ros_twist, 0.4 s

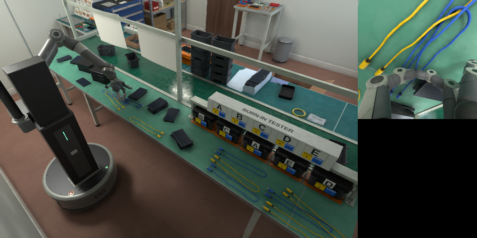R -107 -538 772, -17 -17 -97, 61 -79 4, 0, tips 0 -14 157, 30 119 162, 0 5 159, -30 119 162. Base. Camera -1457 210 1868, 51 -53 -68, -73 -68 -3

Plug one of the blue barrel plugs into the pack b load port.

twist: {linear: {x: 0.000, y: -0.001, z: 0.097}, angular: {x: 0.00, y: 0.00, z: 0.00}}
gripper: {position: 0.000}
thumb: {thumb_x: 0.000, thumb_y: 0.000, thumb_z: 0.000}
index: {index_x: 0.000, index_y: -0.030, index_z: 0.018}
middle: {middle_x: 0.000, middle_y: 0.000, middle_z: 0.000}
ring: {ring_x: 0.000, ring_y: -0.030, ring_z: 0.018}
cmd_vel: {linear: {x: 0.000, y: 0.000}, angular: {z: 0.000}}
